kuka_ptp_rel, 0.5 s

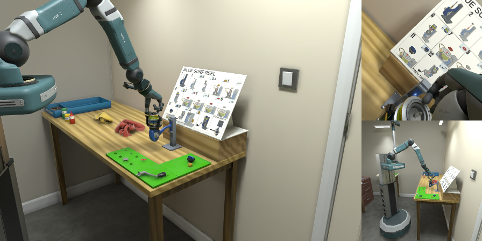R joints -34 51 105 -13 0, 535 333 1002, 0 0 -100, 83 55 0, 19, tips 17 23 107, 17 70 108, 6 43 72. Torso joints 852. Base. Camera 419 -990 1391, 17 94 -30, 98 -18 0

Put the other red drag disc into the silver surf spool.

PTP_REL {A1 0.05, A2 -3.12, A3 1.16, A4 1.96, A5 -0.04}
GRIP(17.9)
SET_index({index_x 0.1, index_y -0.6, index_z -1.0})
SET_middle({middle_x 0.0, middle_y -0.1, middle_z 0.9})
